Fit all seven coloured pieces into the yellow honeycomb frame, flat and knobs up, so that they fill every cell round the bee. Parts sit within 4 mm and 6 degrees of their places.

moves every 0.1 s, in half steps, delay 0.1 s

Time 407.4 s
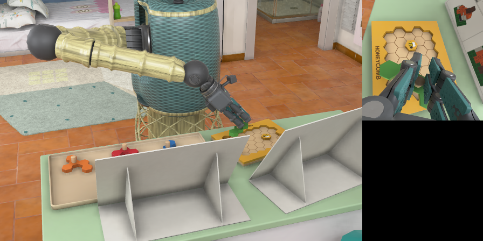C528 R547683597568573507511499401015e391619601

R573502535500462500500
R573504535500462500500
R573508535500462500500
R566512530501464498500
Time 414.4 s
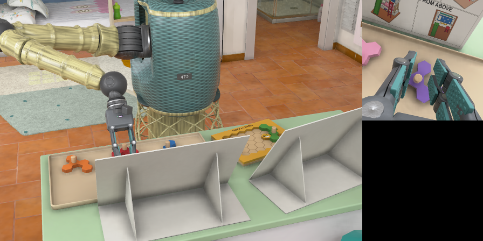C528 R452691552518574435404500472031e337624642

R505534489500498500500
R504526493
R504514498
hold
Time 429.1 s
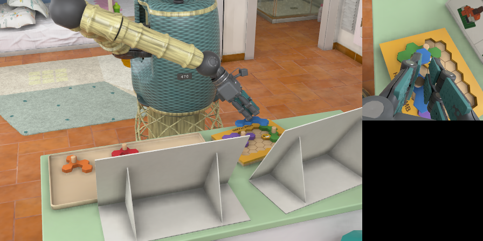C528 R556686614567574491488499401015e409593607

R505516503
R502504501500498500500
hold
hold
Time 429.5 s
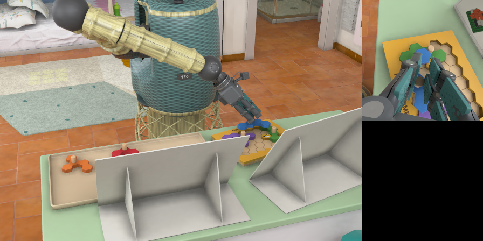C528 R558689615567574495494499400015e411595605

R500510500
R500518500
R502522501499500502500
R502520501
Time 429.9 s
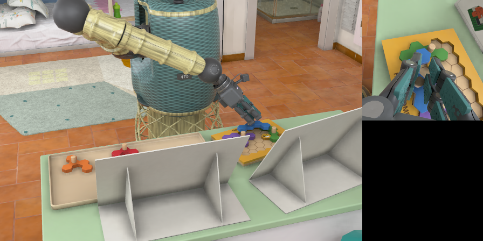C528 R558691615567574495494499400015e412596605

R500518500
R500516500
R500514500
R502510501
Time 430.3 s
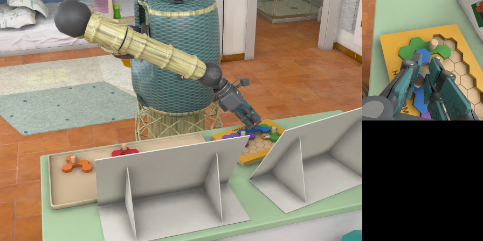C528 R558695615567574495494498400015e413599603

R500506500
hold
hold
hold
R502500501500500500516
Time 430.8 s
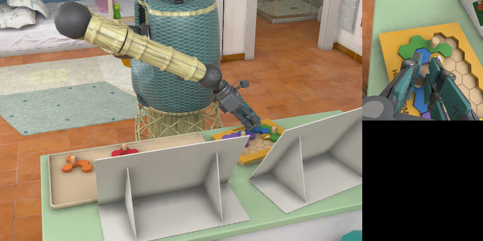C528 R558696615567574495494498400015e413600602

hold
hold
hold
hold
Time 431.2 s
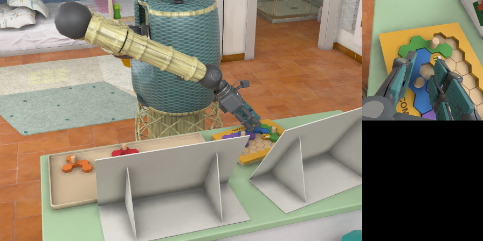C528 R558697615567574495494499400031e413600602

hold
R498488499
R495466497
R488456490500510500500
R477464481500524500500
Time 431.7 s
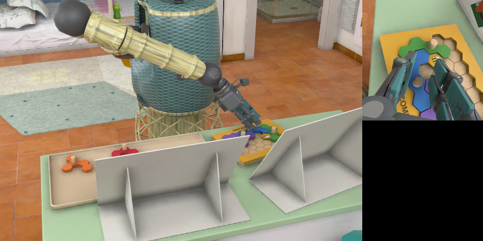C528 R557693615567574495494498400032e412597604

R468476472500534500500
R464484470500538500500
R463488469500538500500
R461492468500538500500
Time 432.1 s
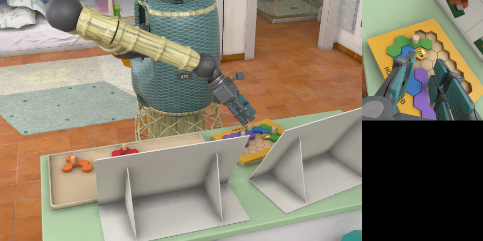C528 R551687609564574479471499404032e405596606

R461494468500538500500
R462496466500538500500
R463498469499536502500
R461498468499538502500
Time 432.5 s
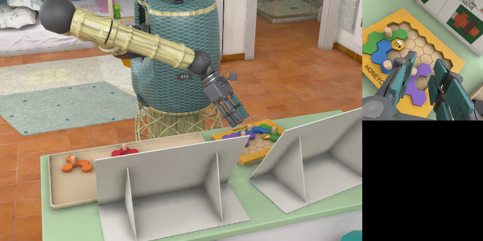C528 R542686602556574462445500417032e400597607

R461498468500538500500
R461500468500538500500
R459500467499538502500
R461500468499538502500
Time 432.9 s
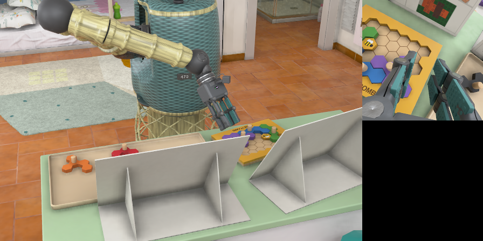C528 R533685595543574448423500436032e399597608

R461500468499538502500
R459500467499538502500
R460500470499538502500
R460500470499538502500
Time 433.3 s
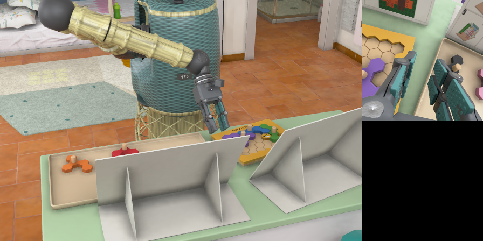C528 R524685587527574438408499460031e400595608

R460500470500538500500
R461500468500538500500
R461500468499538502500
R460500470499538502500e512500496
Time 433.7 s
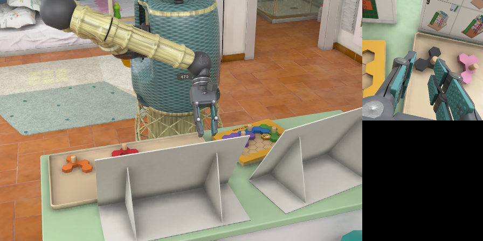C528 R515685580508574433401500488032e401594608

R460500470499538502500e510502495
R458500469499538502500
R460500470500538500500
R462500471500538500500
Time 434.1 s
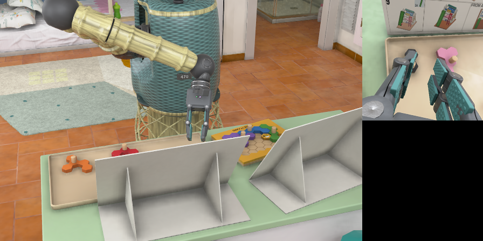C528 R506686573488573433401499517031e403594608

R460500470499538502500
R460502470499538502500
R461504473499538502500
R459506471499538502500
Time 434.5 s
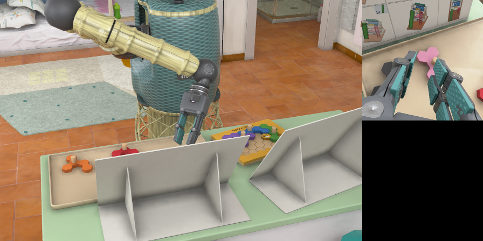C528 R497686567469574440410500545032e405595607

R462508471500538500500
R463510472498538499500
R467516477497534501500
R476520485499528502500
